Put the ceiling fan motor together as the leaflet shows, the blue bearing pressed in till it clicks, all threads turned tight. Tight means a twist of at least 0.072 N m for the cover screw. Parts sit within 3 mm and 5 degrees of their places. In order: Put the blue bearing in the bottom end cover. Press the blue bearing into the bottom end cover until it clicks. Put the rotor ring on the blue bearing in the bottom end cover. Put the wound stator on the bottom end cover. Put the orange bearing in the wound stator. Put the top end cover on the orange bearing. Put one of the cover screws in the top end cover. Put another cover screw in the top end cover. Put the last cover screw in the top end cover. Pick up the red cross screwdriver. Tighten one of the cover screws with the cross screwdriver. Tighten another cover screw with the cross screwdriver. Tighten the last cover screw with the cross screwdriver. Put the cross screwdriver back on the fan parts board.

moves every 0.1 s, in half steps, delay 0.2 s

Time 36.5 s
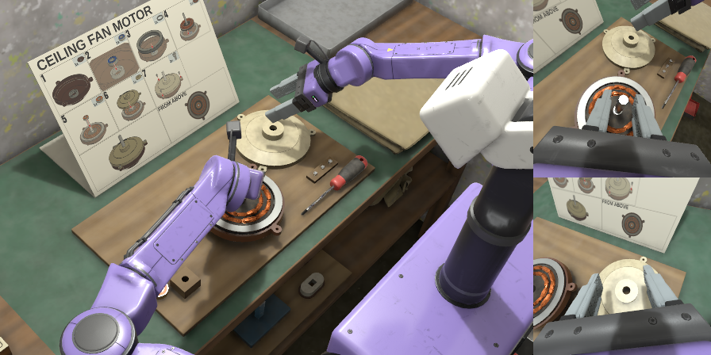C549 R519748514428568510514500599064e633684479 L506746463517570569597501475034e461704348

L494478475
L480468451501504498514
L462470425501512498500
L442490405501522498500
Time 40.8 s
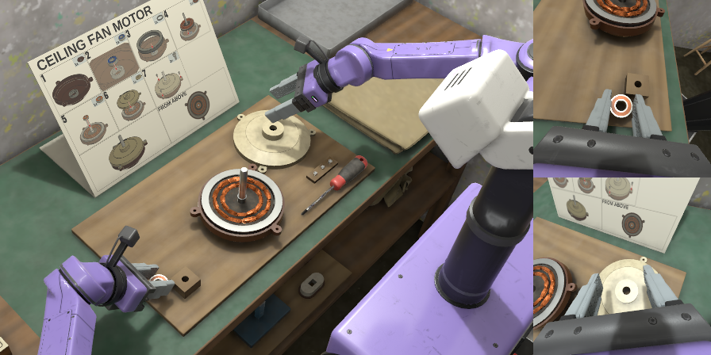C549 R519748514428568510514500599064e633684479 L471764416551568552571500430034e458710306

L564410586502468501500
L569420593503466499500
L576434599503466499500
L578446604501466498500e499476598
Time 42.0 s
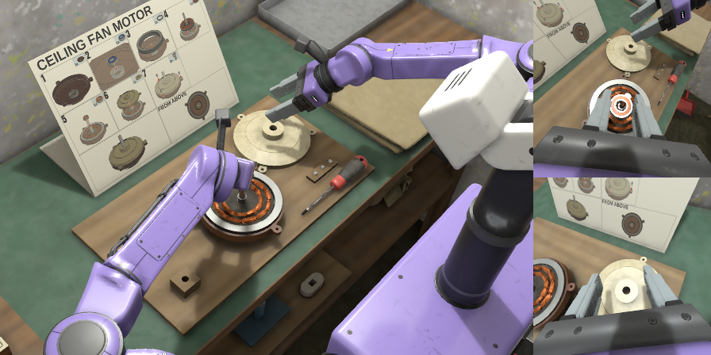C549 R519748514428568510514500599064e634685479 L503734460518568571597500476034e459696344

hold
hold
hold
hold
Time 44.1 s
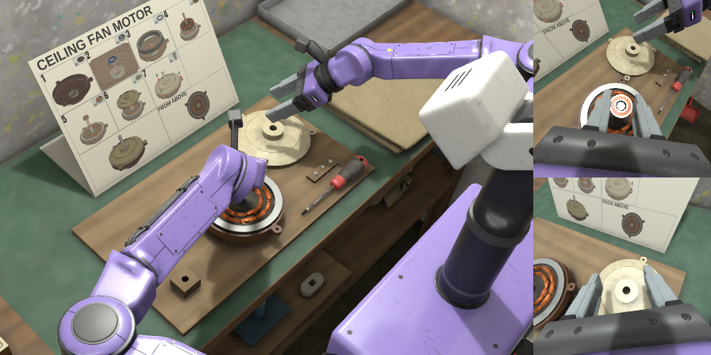C549 R519748514428568510514500599064e634685479 L506739463514569572598500481034e461697348

L500554500
L500556500
L501558498
L500556500
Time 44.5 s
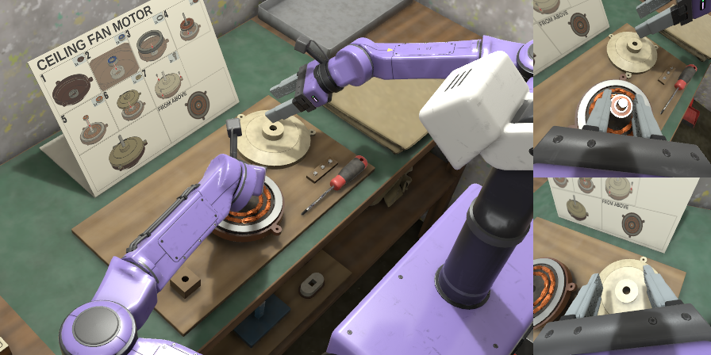C549 R519748514428568510514500599064e634685479 L506745463513568572598499482034e461701349

L500552500500500500512
L500536500
hold
hold
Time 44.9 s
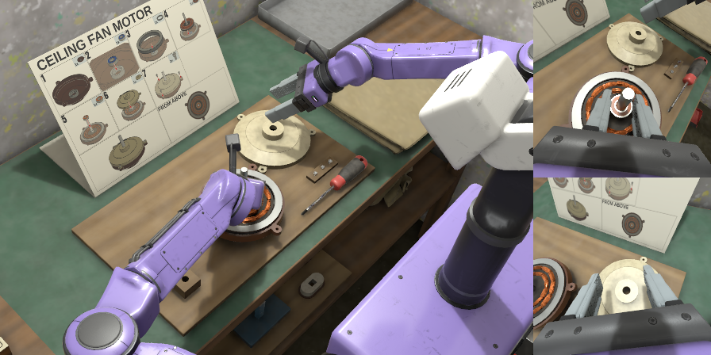C549 R519748514428568510514500599064e634685479 L506754463513568572598499482038e462705349

R500504500 L499496497
R500522500 L497478488e493496486
R498544499 L493456473
R498560499 L474440446503500499500
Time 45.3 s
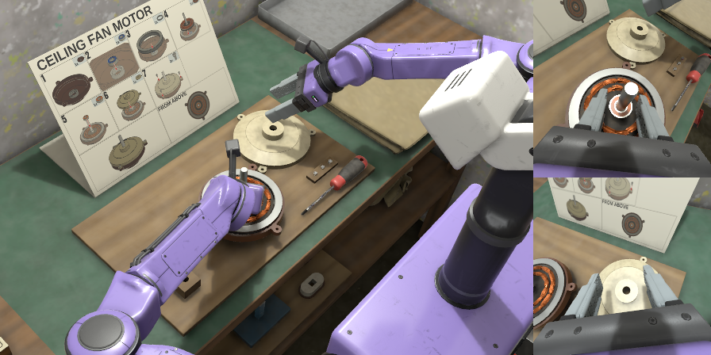C549 R519748514428568510514500599064e634685479 L506756463514568572598499482046e462707349

R499564497500502500500 L454434422505502498500
R501546498 L434436404510502498500
L424442393510502498500
L418446390510502498500
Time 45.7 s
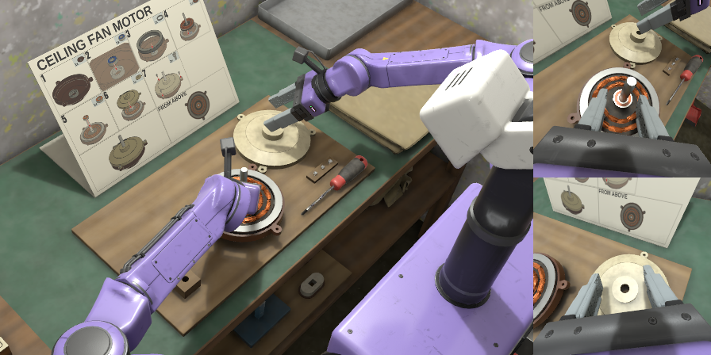C549 R519756514428568510514500599064e631686480 L503748456514567573598499482046e459703341

L417448389510504498500
L415446388510504498500
L415446388510504498500
L416448391510502498500
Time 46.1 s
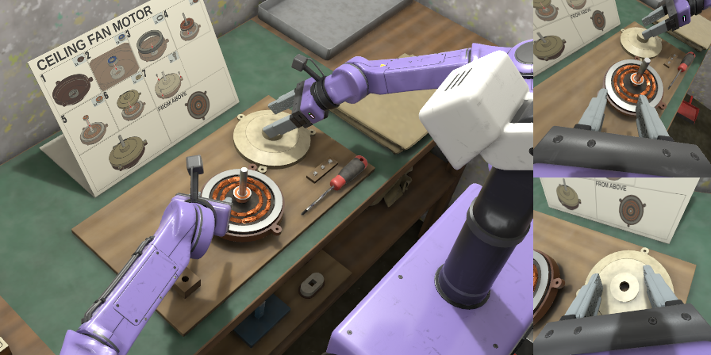C549 R519759514428568511515500599064e630687480 L490739439515563576598499481046e455699318

L419450394510502498500
L430458408510502498500
L445466428507502499500
L465480456
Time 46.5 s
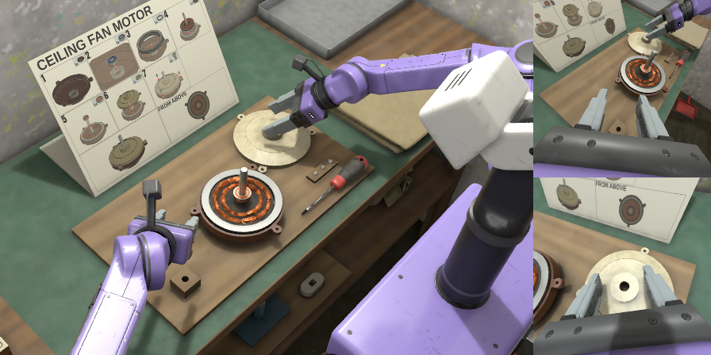C549 R519759514428568511515500599064e630687480 L477731421517558579598500480046e459697294

L483490479503502499500
hold
hold
L498500499
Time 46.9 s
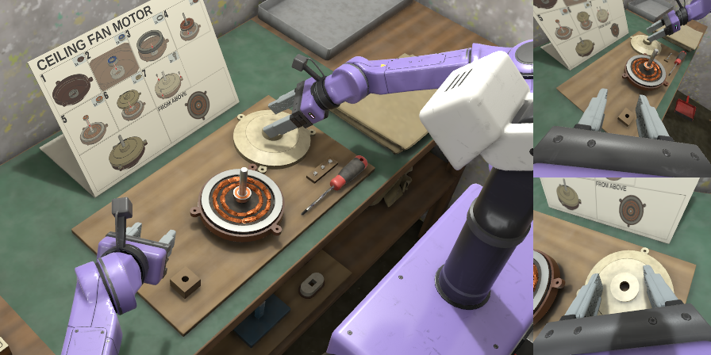C549 R519759513428568511515500599064e630687480 L470727412518556581598500479046e464696283

hold
hold
R500510500
R498522499
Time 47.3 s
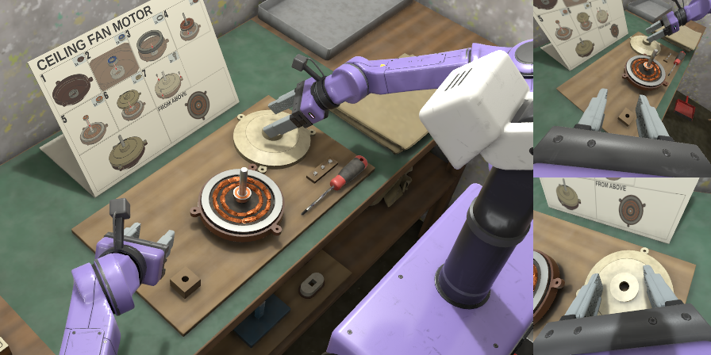C549 R519759514428568511515500599064e630687480 L470727412518555581598500478046e464696283

R498532499
R499532497
R501522498
hold
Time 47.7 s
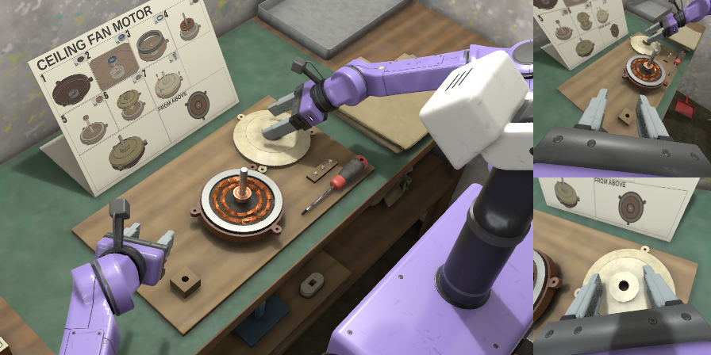C549 R519762514428568511515500599064e629688481 L470727412518555581598500478046e464696283

hold
R500500500500500500460
R500500500500500500460
R500500500500500500460
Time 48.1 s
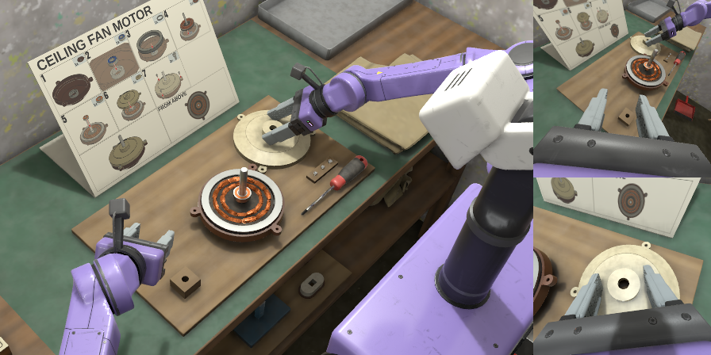C549 R519764513428568511515500599064e629688481 L469727412518555581598500478046e464696283

R500500500500500500490
R500500500500500500490
R500500500500500500490
R500496500
R500476500
R498448499500504500500
R496408494500516500500
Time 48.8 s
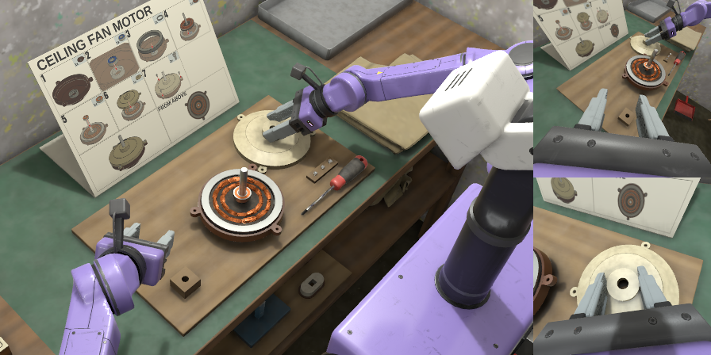C549 R519764513428568511515500599047e629688481 L469727412518555581598499478046e464696283

R496382485500530500500
R493366477500542500500
R490366469499550502500
R486380458499552502500
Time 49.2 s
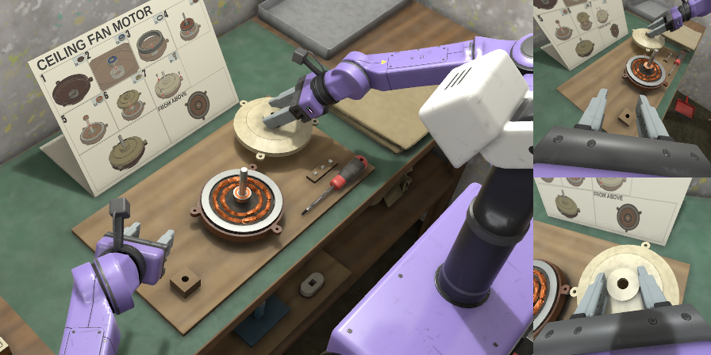C549 R519751512429569517524500597047e631682479 L470727412518555581598499478046e464696283

R482398443501552503500
R478424424502552501500
R471446405502552501500
R466466388502552501500
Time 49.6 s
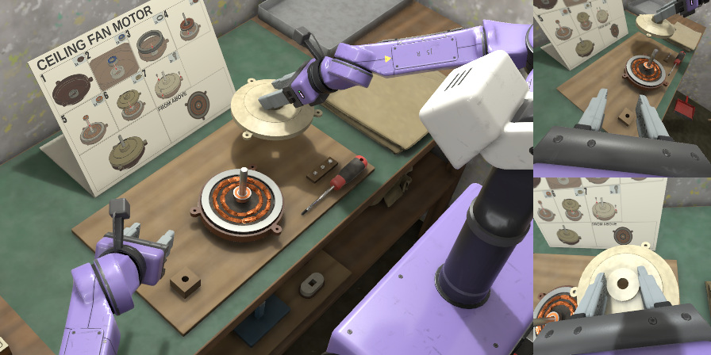C549 R517733505437569536550501586047e632671476 L470727412518555581598499478046e464696283

R462480377501552503500
R461488370501552503500
R462490368501550503500
R463492369500550500500
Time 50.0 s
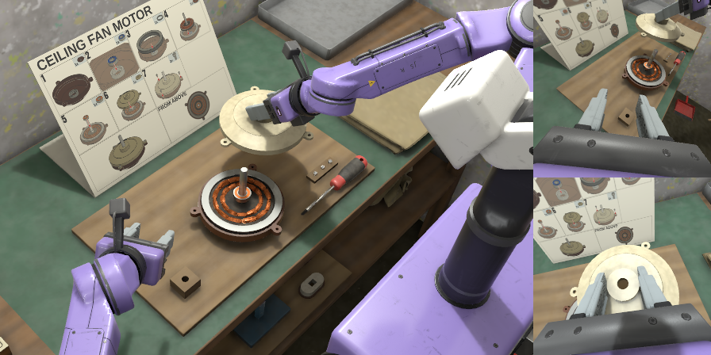C549 R512727488451569553573500568047e618659474 L469727412518555581598499478046e464696283

R467498375500546500500
R475516405500538500500
R487540441500526500500
R496554474
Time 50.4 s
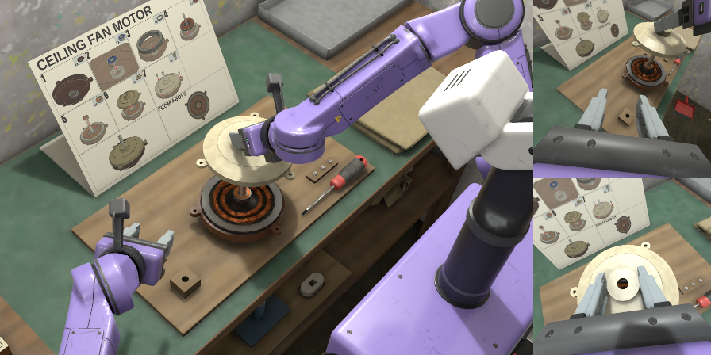C549 R506726468467568565589500545047e593649465 L469727412518555581598499478046e464696283

R501556494
R501540498
hold
hold
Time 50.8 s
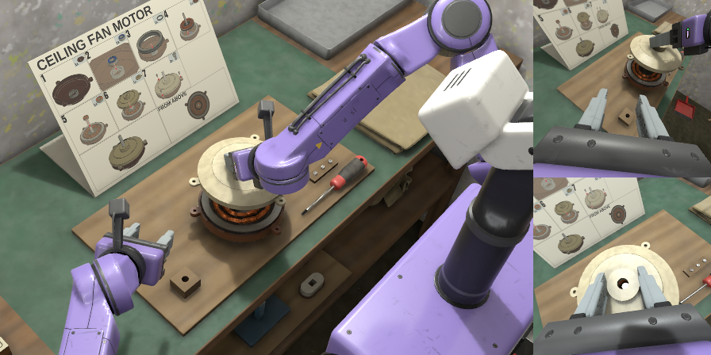C549 R505735463473568568593500537047e581650460 L469727412518555581598499478046e464696283

R501498498
hold
hold
hold
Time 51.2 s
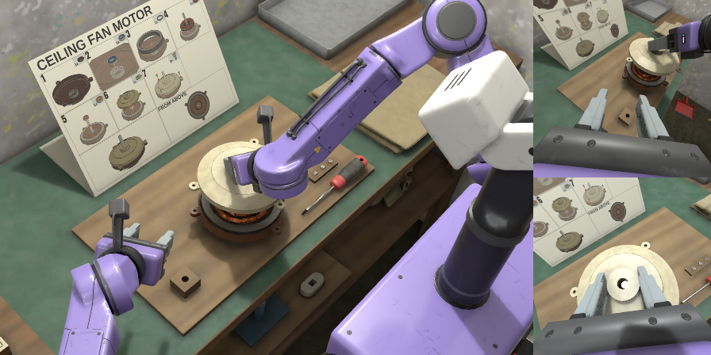C549 R505737463473568568593500537047e579652461 L469727412518555581598499478046e464696283

hold
R502500501502500501500
R504504502
R503508503
R502510501
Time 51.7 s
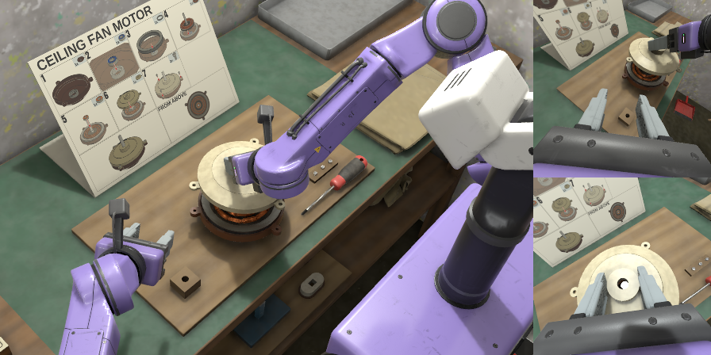C549 R505737463473568568593500537047e579652461 L469727412518555581598499478046e464696283

R500512500
R501510498
R501508498
hold
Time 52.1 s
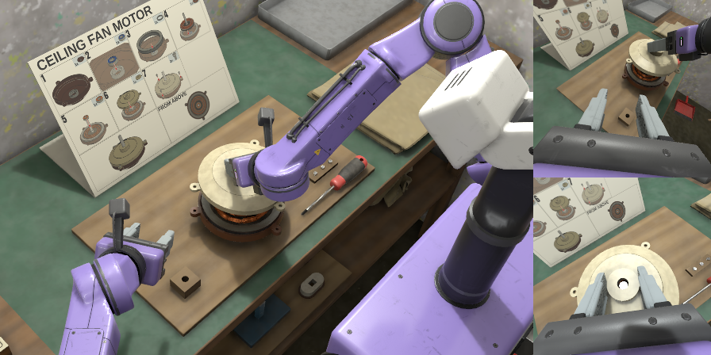C549 R505738463473568568593500537047e579652461 L469727412518555581598499478046e464696283

hold
hold
hold
R501512498
R501526498
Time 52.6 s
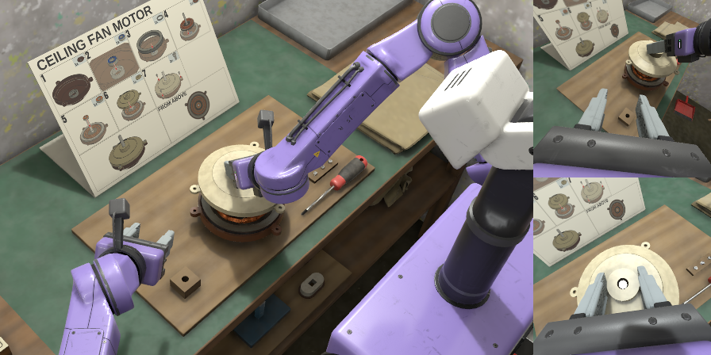C549 R505740463473568568593500537047e578653461 L469727412518555581598499478046e464696283

R501540498
R503546499501502498500
R501546498
R501542498
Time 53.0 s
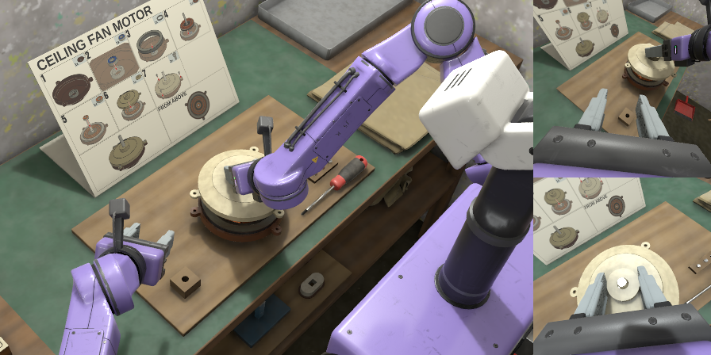C549 R505743463473568568593500537047e576655461 L469727412518555581598499478046e464696283

R501528498
hold
hold
hold
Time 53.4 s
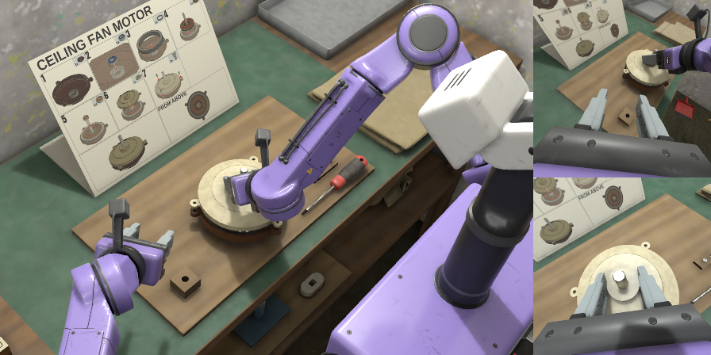C549 R505751463474568569593499536047e572658461 L469727412518555581598499478046e464696283

hold
R501500498
R501504498
R501508498
R501510498
R501510498
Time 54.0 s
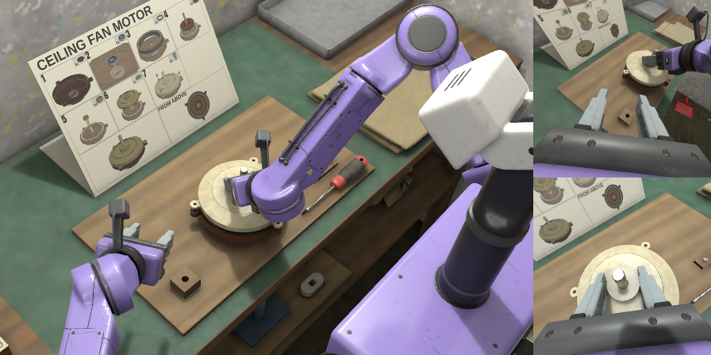C549 R505751463474568568593499536047e572659461 L469727412518555581598499478046e464696283

R500512500
R500512500
R500512500
R501508498
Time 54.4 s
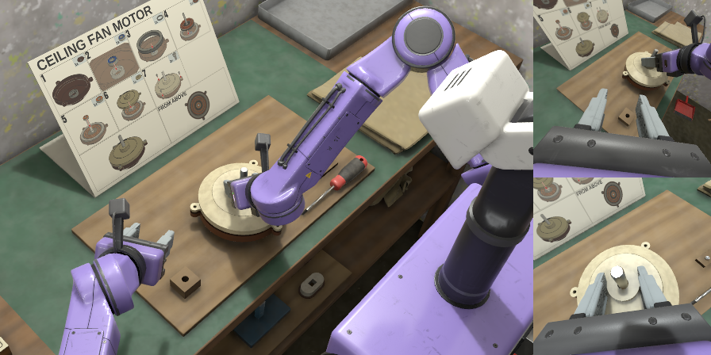C549 R505753463474568569593499536047e571660462 L469727412518555581598499478046e464696283

hold
R501504498500498500500
hold
R500498500500500500500
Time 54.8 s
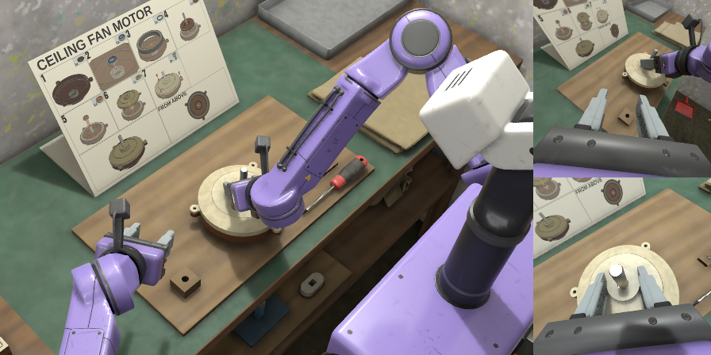C549 R505754463474568569593499536047e570661462 L470727412518555581598500478046e464696283

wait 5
R501498498500498500500
hold
hold
hold
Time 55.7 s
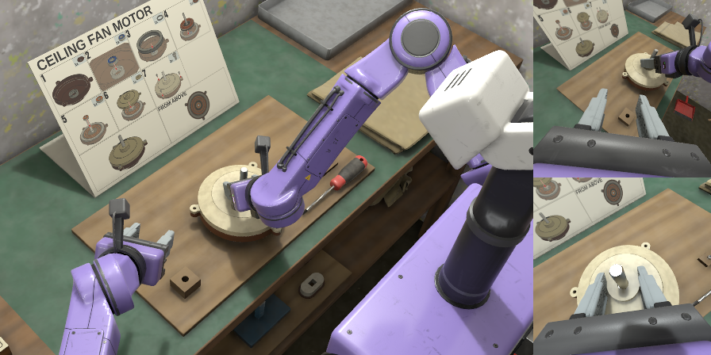C549 R505754463474568569593499536047e570661462 L469727412518555581598499478046e464696283

R500500500500500500516
hold
hold
hold
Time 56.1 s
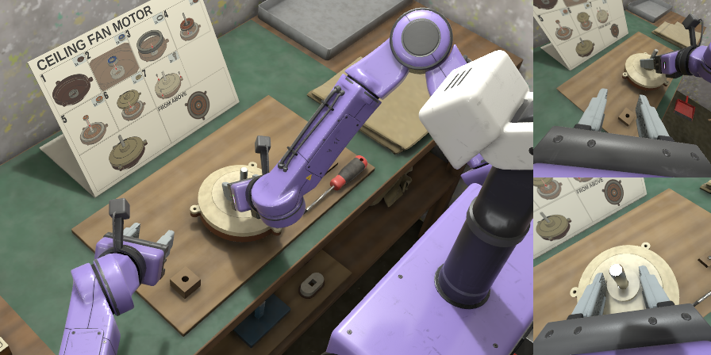C549 R505754463473568568593500537064e570661462 L469727412518555581598499478046e464696283

R502498496
R507484485
R515468472500498500460
R529454465495496496460
R543454469488494492460
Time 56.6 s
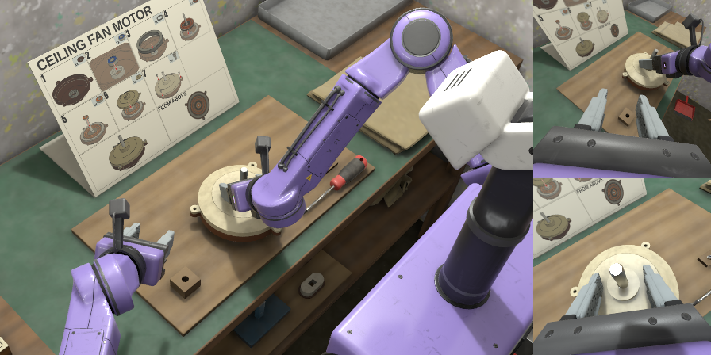C549 R505754462473568568593499537063e570661462 L469727412518555581598499478046e464696283

R557474500480488486488
R567502531472484480500
R573524556467480476500
R576534565465480475500
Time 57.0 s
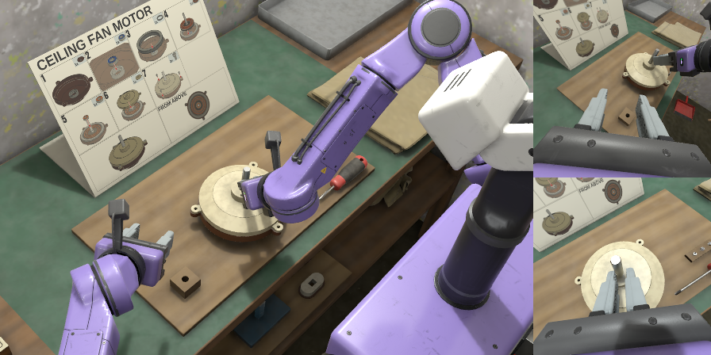C549 R510747458473572564592498540015e578656463 L469727411518555581598499478046e464696283

R576536565465478475500
R576534564464478477500
R575532563464478477500
R576532564463478476500
